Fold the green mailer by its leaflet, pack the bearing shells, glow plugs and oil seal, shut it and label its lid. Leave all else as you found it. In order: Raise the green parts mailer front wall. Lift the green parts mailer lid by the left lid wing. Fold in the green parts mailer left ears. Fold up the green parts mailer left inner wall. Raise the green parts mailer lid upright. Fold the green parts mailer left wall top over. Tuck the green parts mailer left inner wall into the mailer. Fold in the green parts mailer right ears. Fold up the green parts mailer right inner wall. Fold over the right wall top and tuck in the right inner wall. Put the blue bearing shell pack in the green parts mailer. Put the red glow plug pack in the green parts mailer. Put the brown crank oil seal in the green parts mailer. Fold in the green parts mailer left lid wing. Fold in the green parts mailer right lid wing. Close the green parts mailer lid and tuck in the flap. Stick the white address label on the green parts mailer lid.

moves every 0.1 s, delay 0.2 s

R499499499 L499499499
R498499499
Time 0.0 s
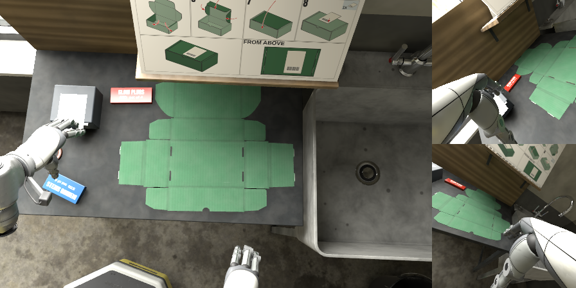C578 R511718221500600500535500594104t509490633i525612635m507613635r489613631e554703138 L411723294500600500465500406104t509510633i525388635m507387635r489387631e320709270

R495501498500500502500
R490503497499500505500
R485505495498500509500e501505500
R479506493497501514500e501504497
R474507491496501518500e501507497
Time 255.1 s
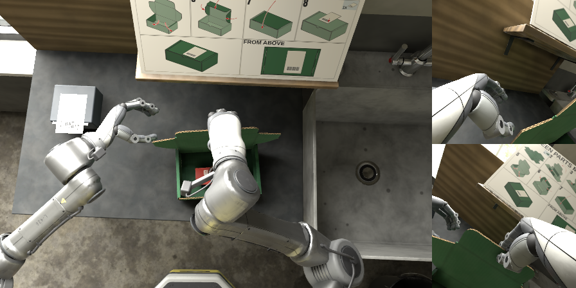C578 R503707304499597526495474596000t517541634i523554635m507555634r489556632e567715227 L462732315582557504505500400051t513483634i525415635m507416635r489415632e371719216

R501504499t503526489
R500505499t503526489
Rt503526489i493483492
R501506500t503526489
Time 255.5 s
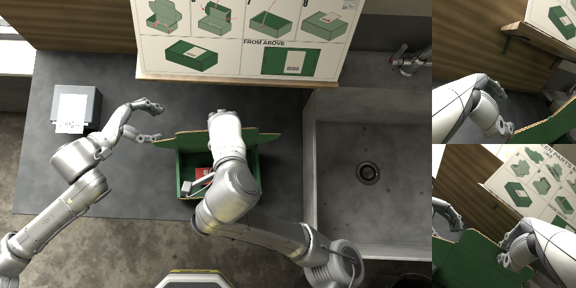C578 R503707304499596526495474596000t517541634i527554635m506555634r489556632e567715227 L464732315582557504505500400051t513483634i525415635m507416635r489415632e372720216

R501507500t504526489
Rt503526489r500494497
Rt503526489
R501507500t503526489
Rt503526489
Rt503526489r500495498
Rt503526489 L500499496
Rt503526489 L500499490500499500500
Rt503525489 L501500487
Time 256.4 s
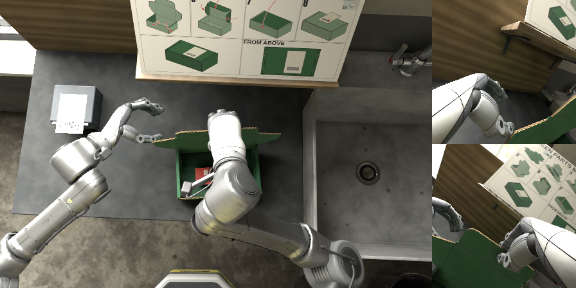C578 R503707304498596527495473596000t517541633i525554636m506556634r489556631e567715226 L464732315582557504505500400051t513483634i525415635m507416635r489415632e372720216

Rt503525489r500494497 L502500488
Rt503525489 L503500488
Rt503525489 L504499486
Rt503525489r500495498 L507499484t500502501
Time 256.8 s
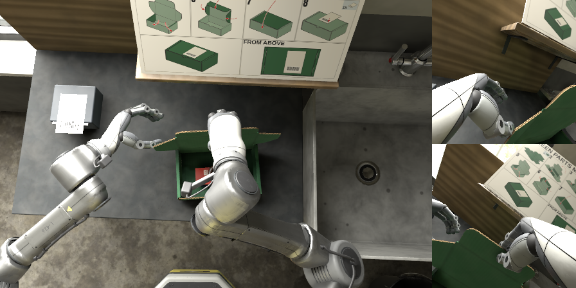C578 R503707304498596527495473596000t517541633i525554636m506556634r489556631e567715226 L464732310582557505506500400050t513482634i525415635m507416635r489415632e371723213

Rt503525489 L510499483t499503501
Rt503525489 L515499484t499505501
Rt503525489 L518500485500500500500t499506500
Rt503525489 L522500488t499507500
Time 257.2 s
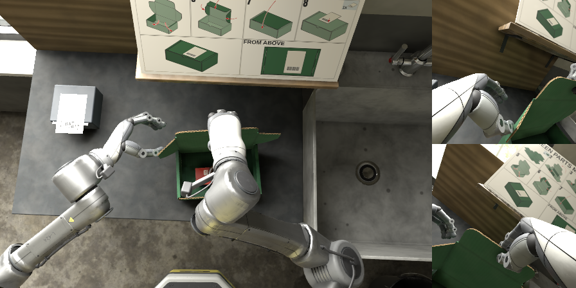C578 R503707304498596526495473596000t517541633i525554636m506556634r489556631e567715226 L466732304582557505506500400047t514479634i525415635m507416635r489415632e371726210

Rt503525489i495482491 L525500492t499507500
Rt503525489r500494497 L526500497t499505500
Rt503525489 L524500502
Rt503525489i494482491 L521499505
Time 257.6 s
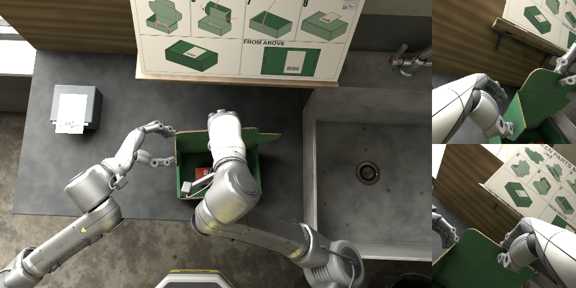C578 R503707304498596526495473596000t517541633i525554636m506556634r489556631e567715226 L474732299582557505506500400052t513484634i525415635m507416635r489415632e376731209

Rt503525489r500495498 L517499508t500502500r500501500
Rt503525489 L512500506t500499500i500504500m500503501r500504500
Rt503525489 L507501503t500499500i500505500m500504501r500506499
Rt503525490m500496499 Li500505500m500505500r500506499
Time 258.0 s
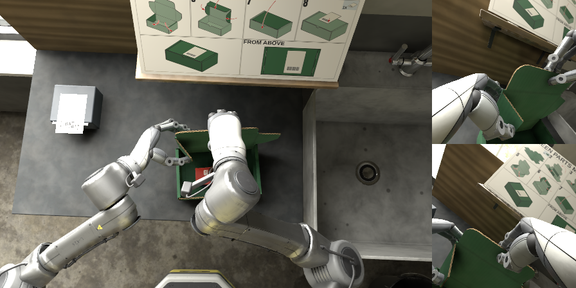C578 R503707304498596527495473596000t517541633i526554635m506556634r488556631e567715226 L483732301582557505505500400056t512487634i525415635m507416635r489415632e384732213

Rt503525490r501494497 L502500500i500505500m500506500r500506500
Rt503525490 L502500500i500505500m500506500
Rt503525489 L502500500i500505500m500505500r500504500
Rt503525489i494481491r500495498 L502500500i500505500m500506500r500505500
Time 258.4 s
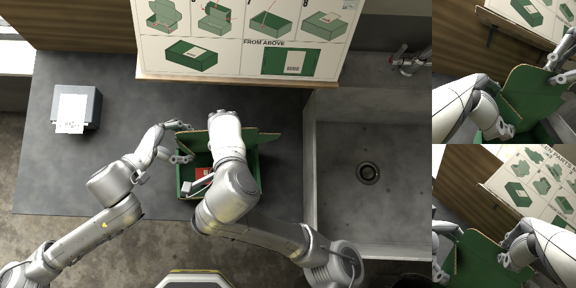C578 R503707304498596527495473596000t517541633i526554635m506556634r488556631e567715226 L485732302582557505505500400051t512487634i525420635m507420635r489421631e386732213

Rt503525490 L502501501i500505500m500506500r500505500
Rt503525490 L503501501i500505500m500505500r500505500
Rt502525490m500496498 Li500505500m500506500r500505500
Rt503525489 L502500500i500505500m500506500r500505500
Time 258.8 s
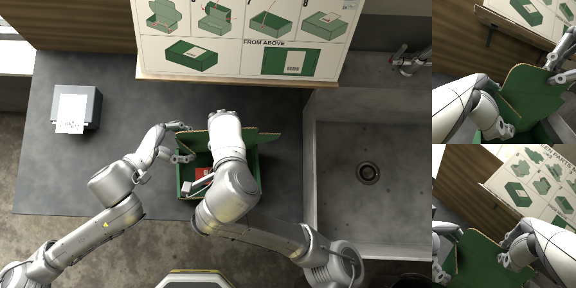C578 R503707304498596527495473596000t517542633i526554636m507556635r489556631e567715226 L485733302582557505506500400043t512487634i525427636m507429636r489428631e386732214

Rt503525489 L502500500i500505500m500506500r500505500
Rt503525489 L503500500i500506500m500506500r500505500
Rt503525489i494480490 L503500500i500506500m500506500r500505500
Rt503525490 Li500506500m500506500r500505500
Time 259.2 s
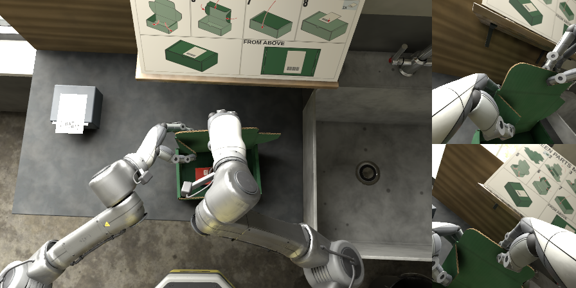C578 R503707304498596527495473596000t517542634i526554636m507556635r489556631e567715226 L486733302582557505506500400036t512487634i525434636m507436636r489434631e387732214

Rt503524490 L501500500i500506500m500501499r500505500
Rt503524490i496481491 Li500506500r500506500
Rt503525490 Lt502485499i499505498m499504498r500507500
Rt502525490 Lt503471496i497510495m499509497r500504498
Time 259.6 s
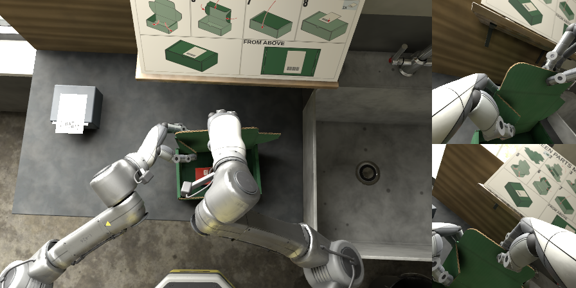C578 R503707304498596527495473596000t517542634i524554636m507556635r489556631e567715226 L486733303582557505506500400031t512488634i525440636m507440636r489440632e387732214

Rt502525490 Lt504461490i496516491m499511495r500507497
Rt503525490 Lt502470491i497518490m499512494r500509496
Rt503525490 Lt500479492i497521491m499515494r500507497
Rt503525490 Lt499481494r500507497
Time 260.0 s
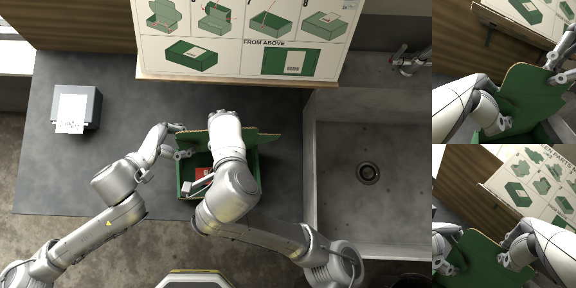C578 R503707304498596526495474596000t517541634i525554636m507556635r489556631e567715226 L487733303582557505506500400005t516466632i523444634m506444634r489444631e388732214

Rt503525490 L500499499500500500500t498480493
Rt503525490 Lt498479492r501506497
Rt503525489 Lt498478492i497517492r501506497
Rt503525489 Lt498478492i497516492
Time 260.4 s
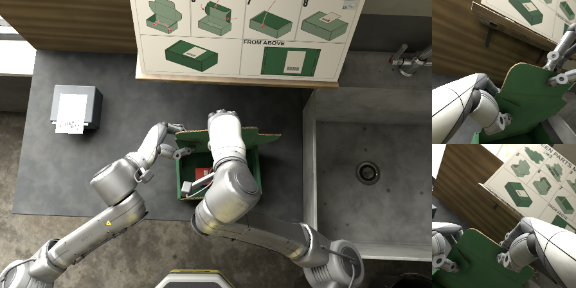C578 R503707304498596526495474596000t517541634i525554636m507556635r489556631e567715226 L486733303582557505506501400003t516467632i523448634m508447635r488447631e388732214

Rt503525490 Lt497478492
Rt503525490 Lt498487496i498509496m498507496r500503499
Rt503525490 Lt500499500i499501500m500501500r499500500
Rt503525490 Lt500501500i499499500m500499500r500499500
Rt503525490
Rt503525490 Lt500501500i499500499m500499499r501499499
Rt503525490 Li499500499
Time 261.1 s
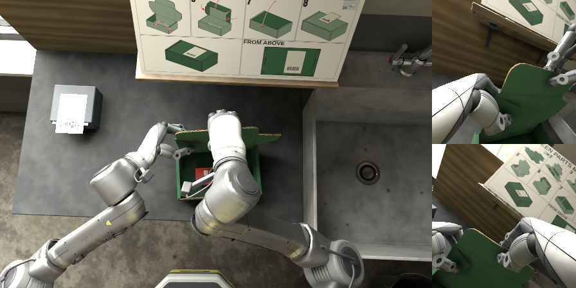C578 R503707304498596526495474596000t517541634i525554636m507556635r489556631e567715226 L486733303582557505506501400006t516468633i524446635m509446636r489446631e388732214

Rt503525489 Lt499504499i500497499m500496499r500496500
Rt503525489 Lt499508500i501485500m500489500r500486501
Rt502525489 Lt498512501i501481500m499482499r499482500
Rt502524490i495480490m499495497r500494497 Lt498514501i500479500m499480500r499483500
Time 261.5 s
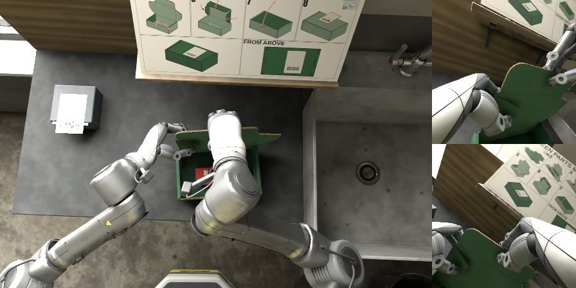C578 R503707304498596526495474596000t517541634i525554636m507556635r489556631e567715226 L486733303582557505506501400011t515471633i524444635m509443635r490444630e388732214

Rt502524490 Lt497516500i500486500m498485500r500488500
Rt502524490 Lt497516500i500490501m498488501r500488501
Rt502524490i496481491 Lt498512499
Rt502524490 L501500500i500497500
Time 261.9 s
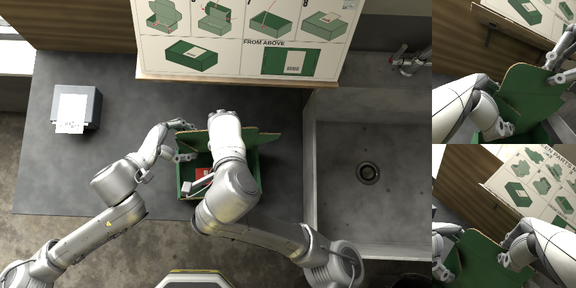C578 R503707304498596527495473596000t517542633i524554636m506556634r489557631e567715226 L487733303582557505506501400050t512487633i524421635m508422635r489424631e388732214

Rt502524490 Lt500502500
Rt502524490i495480490 Lt500498501i500499500
Rt502524490i494480490r500495498 Lt501496501
Rt502524490 Lt501494500
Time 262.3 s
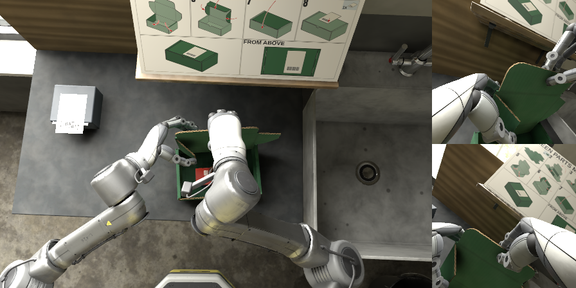C578 R503707304498596527495473596000t517542633i526554636m506556634r489556631e567715226 L487733303582557505506501400068t510500633i525416635m506415635r489415632e388732214

Rt502524490i496481491 Lt501493500
Rt502524490 Lt501493500
Rt502524490 Lt501494501
Rt502524490i495480490 Lt501495501
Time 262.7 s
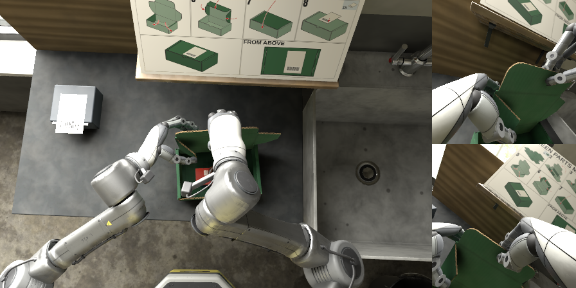C578 R503707304498596527495473596000t517542633i525554636m506556634r489557631e567715226 L487733303582557505506501400064t511495633i525415636m506415635r489415632e388732214

Rt502524490r500494497 Lt501496501
Rt502524490i495480490 Lt501496500
Rt502524490i496481491
Rt501524490r501495498
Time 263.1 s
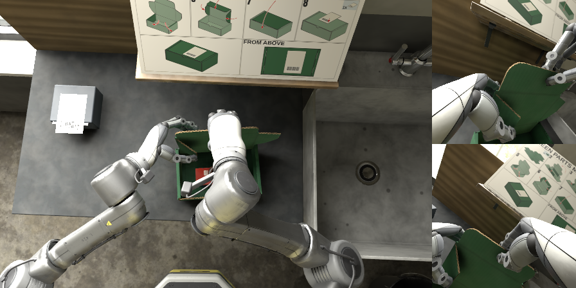C578 R503707304498596527495473596000t517542633i524555636m506556634r488557631e567715226 L487733303582557505506501400059t512491634i525415636m506415635r489415632e388732214

Rt501524490
Rt501524490i494480490 Lt500499500
Rt501524490
Rt501524490
Rt501523490
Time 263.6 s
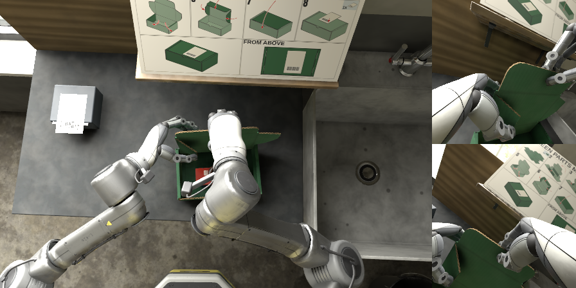C578 R503707304498596527495473596000t517542633i527554636m506556634r489557631e567715226 L487733303582557505506501400058t512489634i525415636m506415635r489415632e388732214

Rt501523490 Lt500500499
Rt501523490
Rt501523490
Rt501523491 Lt500500501
Rt501523491
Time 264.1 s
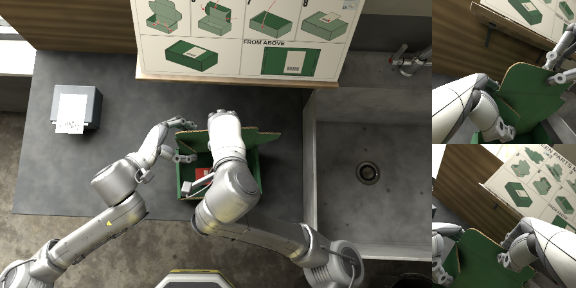C578 R503707304498596527495473596000t517542633i524555636m506556634r489557631e567715226 L487733303582557505506501400059t512490633i525415636m506415635r489415632e388732214

Rt501523491i496480491
Rt501524491 Lt500499500
Rt501524490
Rt501524490i495480490
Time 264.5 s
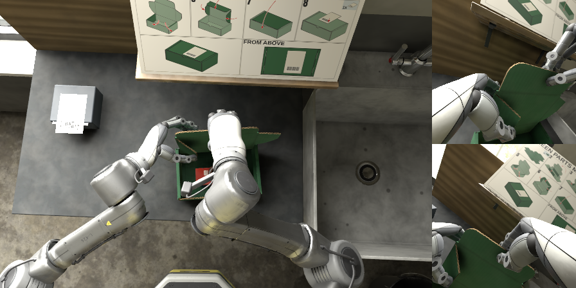C578 R503707304498596527495473596000t517542634i525554636m506556634r489557631e567715226 L487733303582557505506501400059t512491634i525415636m506415635r489415632e388732214

Rt501524490
Rt501524490
Rt501524490
Rt501524490
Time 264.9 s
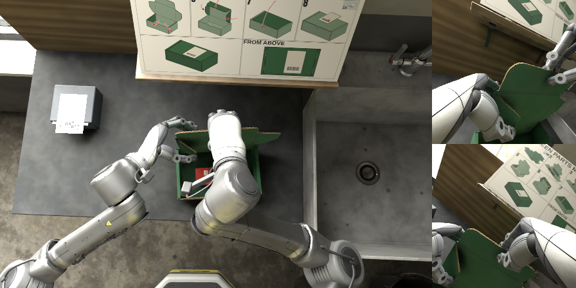C578 R503707304498596527495473596000t517542634i524554636m506556634r489557631e567715226 L487733303582557505506501400059t512490634i525415636m506415635r489415632e388732214

Rt501524490
Rt501524490
Rt500524490
Rt500524490
Rt500524490
Rt500524490
Rt500524490
Rt500524490 Lt500501500
Rt500513495i498489495m500497499r500497499 L499500499
Rt500501500i500499500m500499500r500499500 L498499498
Rt500499500i500501500m500501500r500501500 L497499497
L497499497t500499500
Rt500500499i499500499m500501499r500501500 L497498498
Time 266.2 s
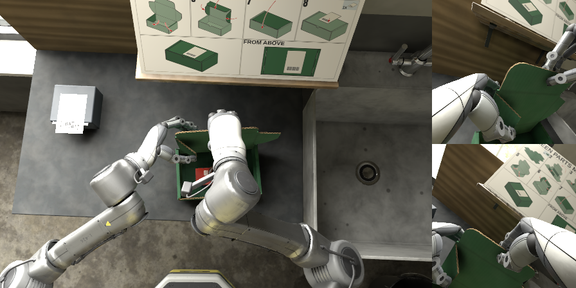C578 R503707304498596527495473596000t517541634i525555636m506556635r489557631e567715226 L486733303582557505506501400060t512492634i525415636m506415635r489415632e387732214

Rt500500499i500503500m500502500r500502500 L496497498
Rt500498499i501510501m500505500r500505500 L492498495i500503500m500503500r500504500
Rt499493500i501516499m500509501r500510500 L482499491i500505500m500505500r500505500
R506499499t498488500i501522497m500512501r500512500 L475497490500500502500i500505500m500505500r500505500
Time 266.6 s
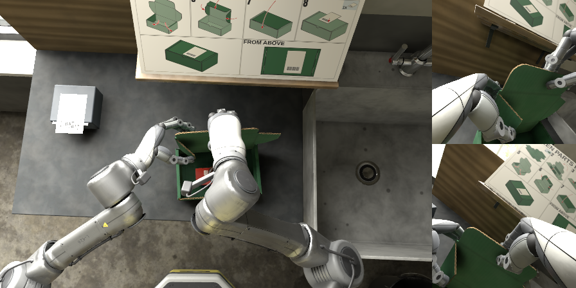C578 R503709304499597526495474596002t516538634i524555636m506558634r489558631e567716226 L485732302582557505506500400060t512492634i525415636m506415635r489415632e386732213

R517495500t498488501i500517498m500513501r500513500 L474492492501499507500t500498500i500501500m501500500r500503500
R531494501500499500500t498489500i500512499m500512500r500512500 L480487496502498512500t501490499i500504499m500501499
R543495502t498490500i500508501m500511500r500511500 L489484498502498516500t500498500i500501500m500501500
R550498503500499501500t498491500i500507500m500510500r500510500 L495483499503498518500t501497500i500502500m500503500
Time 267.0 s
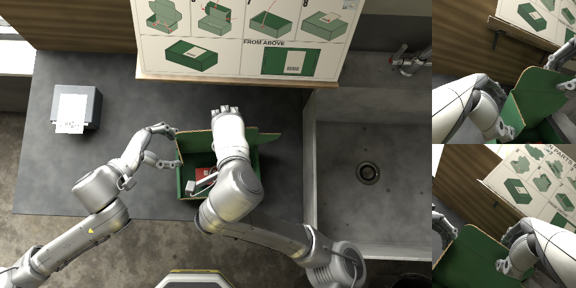C578 R506708304499597526495474596029t515527634i525574634m506570635r489571631e569716225 L475731299579561506507502400054t512491634i525420636m506420635r489421632e378731210

R553501503499500504500t499494500 L498482498503499518500t500497500
R550504501498500508500t500498500m500504500 L499483498503498518500t501494500e502473523
R544508498498500512500t500501500 L499483499503498518500t501494500e505472524
R537511498497500516500t500501500 L499483499503498518500t501495500
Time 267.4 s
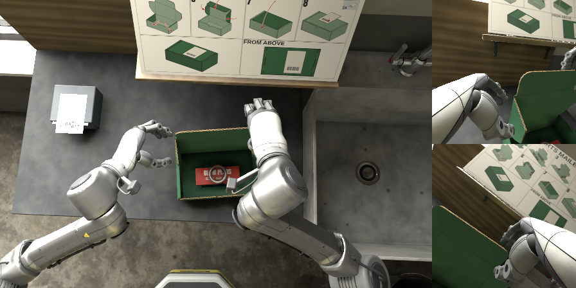C578 R526708305496597525495475597051t513516634i525584635m506583635r489584631e583716218 L471725299562578512509508401047t513486634i525422635m507422635r489421632e376722217

R531513499496499518500 L499483499503498518500t501495500
R525513502495499517500 L500483499503498518500t500492499i500505499m500502499
R519514505495499517500 L501483499503498518500t500500501i500501500m499500500
R514515509495498517500 L502483499503498518500t500500501
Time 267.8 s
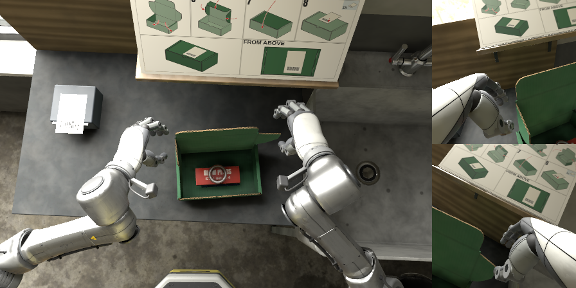C578 R542712305474594521499478598051t513517634i525584635m506585635r489585631e592720206 L469719299539590518509515402040t514479634i525422635m507422635r489421632e378712226

R510517511495497517500 L503483500503498518500i500497501m500499501
R507517514495497517500 L509483502502498517500t500499500
R505518515494497517500 L521483505502498514500e534473523
R504518515494497517500 L534485507501499510500
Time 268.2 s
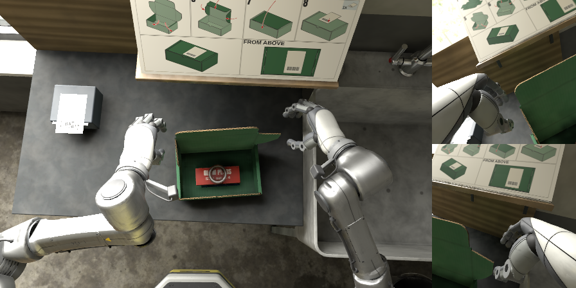C578 R548719308451586512500486599051t513517634i525584635m506585635r489585631e593723202 L469712300514596524507523403038t514477635i525423635m506422635r489421632e385701234

R504518515494497516500 L544490507501500505500
R501518515494497516500 L548495506
R494518514495497516500 L548498504e546493508
R486513510496498513500 L542500502e540494505
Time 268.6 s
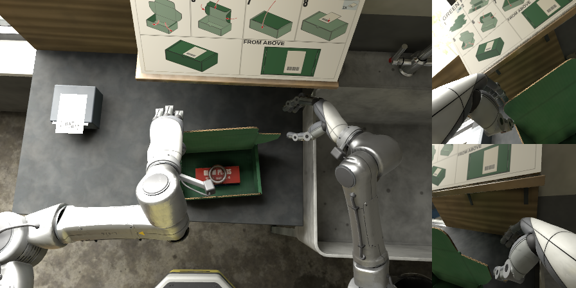C578 R549726314432573503498494600051t513517634i525584635m506585635r489585631e590724205 L479707302499597525506525403038t514476634i525422636m507422636r489421632e402693243

R477506503 L534501500e533495503
R478500499500500501500 L522500499
R487499497 L510499499
hold
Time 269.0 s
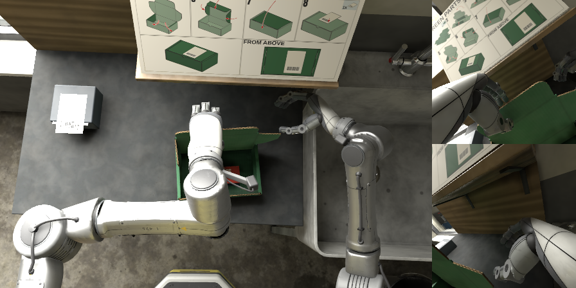C578 R545732319418557495494500600051t513517634i525584635m506585635r489585631e584724210 L499707304498597526505526404038t514476634i525422636m507422636r489421632e419690245

R499499499
Lt501496500i500505500m500504500r500504500
Lt501494500i500506500m500506500r500506500
Li500507500r500506500
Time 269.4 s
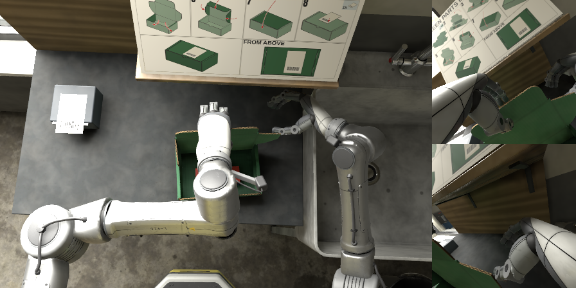C578 R541732319418557495494500600051t513517634i525584635m506585635r489585631e583725210 L503707304499597526505526404038t514476634i525422636m507422636r489421632e422689245

Lt501495500i500507500m500506500r500506500
Lt501496500i500507500m500506500r500506500
Lt501496500i500507500m500506500r500506500
Lt501496500i500507500m500506500r500506500
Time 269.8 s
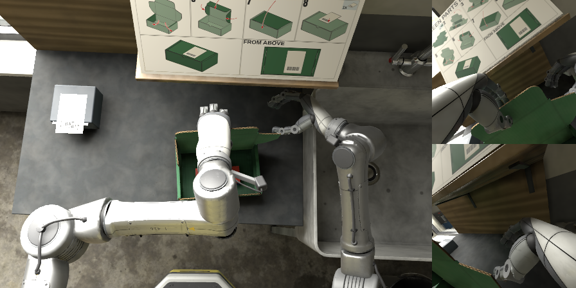C578 R541732319418557495494500600051t513517634i525584635m506585635r489585631e583725210 L503707304499597526505526404025t515470634i525430636m507429636r489428632e422689245

Lt501496500i500507500m500506500r500506500
Lt501495500i500507499m500506499r500506500
Lt501495500i500507499m500506499r500506500
Lt501495500m500505500r500506499
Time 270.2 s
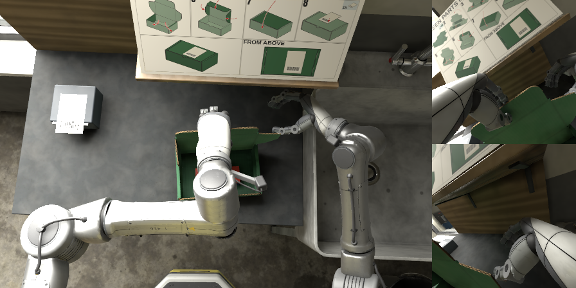C578 R541732319418557495494500600051t513517634i525584635m506585635r489585631e583725210 L503707304499597526505526404011t516465634i525439636m507436636r489436632e422689245

Lt501495500m500504500r500505499
Lt500496499i499502499m500500499r500505500
Lt501485495i498508497m500502498r500504499
Lt503476490i497514494m500504497
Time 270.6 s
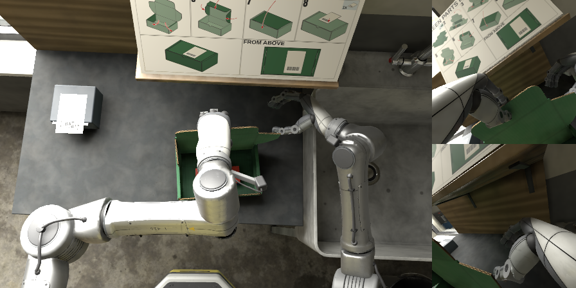C578 R541732319418557495494500600051t513517634i525584635m506585635r489585631e583725210 L503707304499597526505526404001t517461635i525444636m507443635r489443631e422689245

Lt503472487i497515493m499506497r500505498
Lt503472488i496516493m499507498r500505498
L499499499t503473488
L499500498t502474488i498517492m500506497r500506497
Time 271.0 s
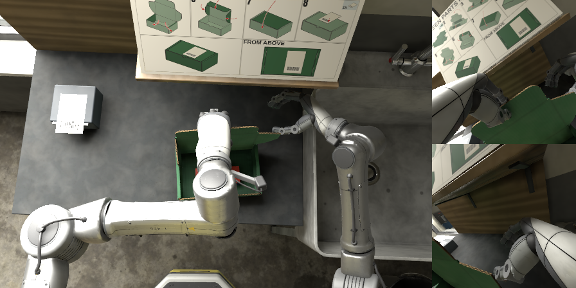C578 R541732319418557495494500600051t513517634i525584635m506585635r489585631e583725210 L503707304499597526505526404000t517459634i525445635m506444634r489444632e422689245

Lt502473488
Lt502473488
Lt502473488r500504498
L499501500t502473488
Lt501473488
L499501499t501473488
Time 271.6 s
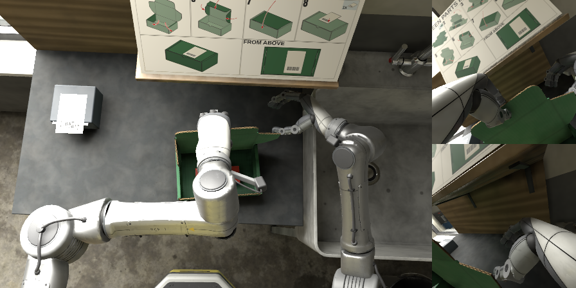C578 R541732319418557495494500600051t513517634i525584635m506585635r489585631e583725210 L503707304499597526505526404000t517459634i519446635m506445634r488444631e422690245

L499502499t501473488
L499503499t500474488
L499504499t500474488
Lt500474488i501517492
L499505499t499474489
L499506500t499474489i500516493
Lt499474489i497512495
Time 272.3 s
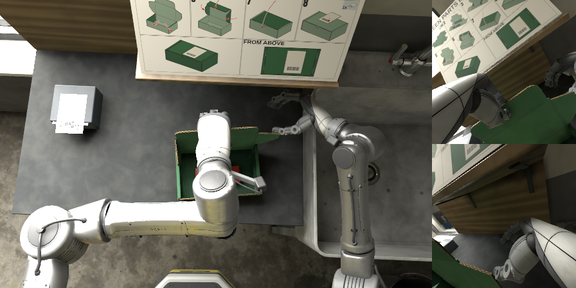C578 R541732319418557495494500600051t513517634i525584635m506585635r489585631e582725210 L503707304499596526505526404000t517459634i521445635m506444634r488444631e422690245

L500506499t499474489
Lt499475489i497514493
Lt499475489i496513494
L499506500t498475490i496514494
